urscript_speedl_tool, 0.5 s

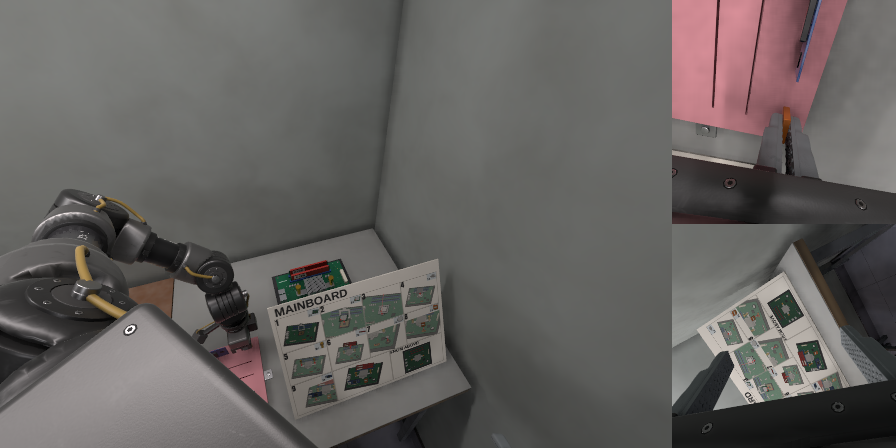R 262 645 73, -6 51 86, -16 84 -51, 110. L -245 787 358, 0 100 0, -33 0 94, 6. Base. Head 34 43. Camera 1625, 0 69 73, 100 0 0

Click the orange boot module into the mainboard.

speedl(in_tool([0.000, 0.000, 0.000, 0.00, 0.00, 0.00]), a=5) # right
rq_move(0) # right
speedl(in_tool([-0.021, 0.060, -0.148, 0.00, -0.02, 0.64]), a=5) # left
rq_move(255) # left
set_base([0.000, 0.000, 0.000])
set_head([0.00, 0.00])
